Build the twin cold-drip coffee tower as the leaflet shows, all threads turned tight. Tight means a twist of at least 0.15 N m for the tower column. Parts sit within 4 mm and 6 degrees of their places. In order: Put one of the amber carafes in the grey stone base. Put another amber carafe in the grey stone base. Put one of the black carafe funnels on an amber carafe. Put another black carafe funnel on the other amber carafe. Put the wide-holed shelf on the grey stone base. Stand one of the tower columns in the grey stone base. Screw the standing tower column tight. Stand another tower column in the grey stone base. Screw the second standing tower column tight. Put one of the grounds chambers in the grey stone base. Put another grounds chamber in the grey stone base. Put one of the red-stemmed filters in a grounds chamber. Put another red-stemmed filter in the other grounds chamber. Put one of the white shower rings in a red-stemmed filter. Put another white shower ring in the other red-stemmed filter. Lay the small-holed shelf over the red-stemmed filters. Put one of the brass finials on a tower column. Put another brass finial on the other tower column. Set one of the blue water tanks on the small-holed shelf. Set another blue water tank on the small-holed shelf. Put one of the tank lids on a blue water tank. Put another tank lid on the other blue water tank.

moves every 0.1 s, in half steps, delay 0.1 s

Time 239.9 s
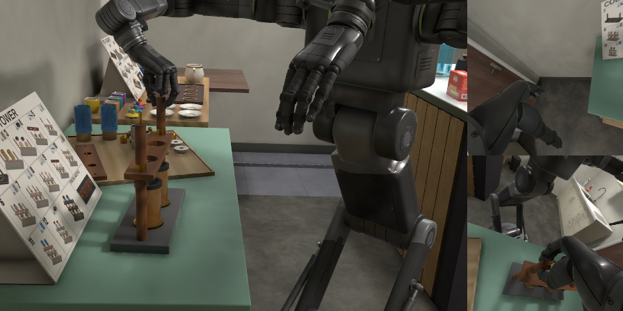C519 R461570554500600500593500464013t515532623i525560624m507560624r491540562l479540556e464512627 L532548439500600500569500572096t515512623i521394624m504394625r487393622l472396602e628491447

R504498500500602500500t505530487i496487495m499485493l500500498
R504498500500600502500t505526490i497490496m499488495r500500497l500501498
R504498500500598502500t505522492i497491497m499489496l500501498
R504498500498592500500t505520493i498492497m499490496r499501498l500501498
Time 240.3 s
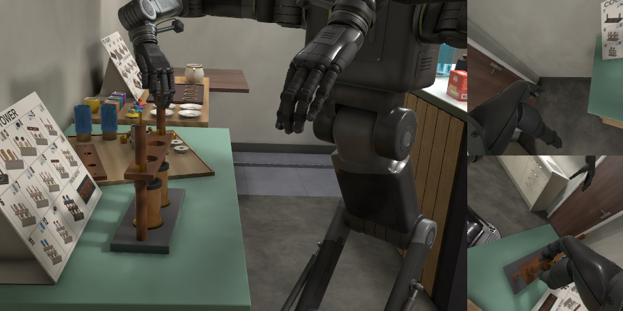C519 R461570554500600501545501411013t514532624i524560625m507561625r491540559l479541553e471514644 L532548439500600500569500573096t515512623i521394624m504394625r487393622l472396602e628492447

R504498500498586500500t504518494i498493498m499491496l500501498
R504498500500582500500t504517494r500501499
R504498498500578500500r500501499
R504498498500578502500t504520493i498490497m500490496
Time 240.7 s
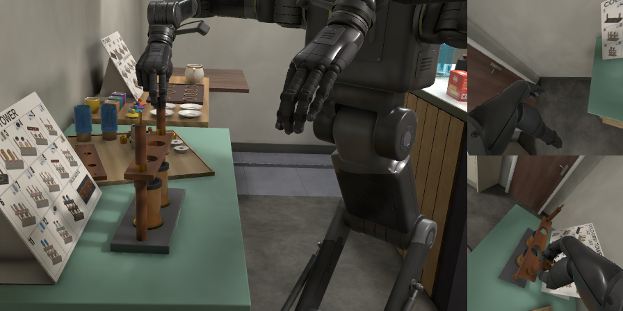C519 R461570554501600500483500401014t515532624i524561625m506560625r490541557l478542551e478514653 L532548439500600500569500573096t515512623i521394624m504394625r487393622l472396602e628492447

R504498498500580502500t504522492i498489496m500489495r500501499
R504498498500582502500t504523491r500501499
R504498498500588500500e467494455 Le500500502
R504498498500596500500
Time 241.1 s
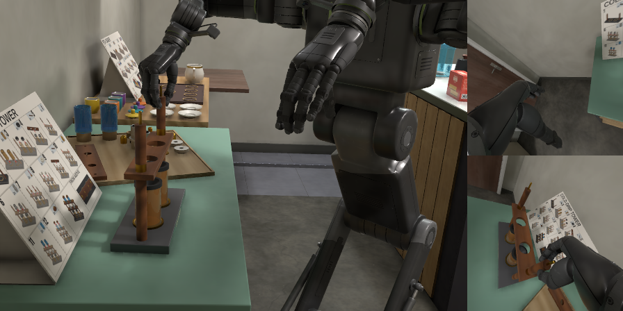C519 R461570554500600500431500428014t515532623i523561625m506561625r490542556l478542551e476514652 L532548439500600500569500572096t515512623i521394624m504394625r487393622l472396602e628492447

R502498498502600502500
R502498498502602500500
R502498498502600500500e456488387
R502498498502600500500 Le500508498
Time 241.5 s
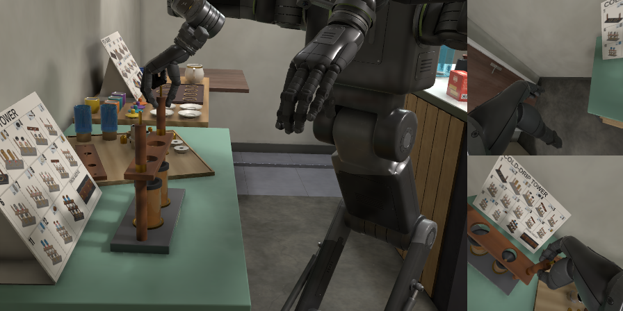C519 R461570554501600499400501494014t515532623i523561625m506561625r490543556l478542551e466512635 L532548439500600500569500573096t515512623i521394624m504394625r487393622l472396602e628491447

R502498498502580502500
R502498500502540502500
hold
hold
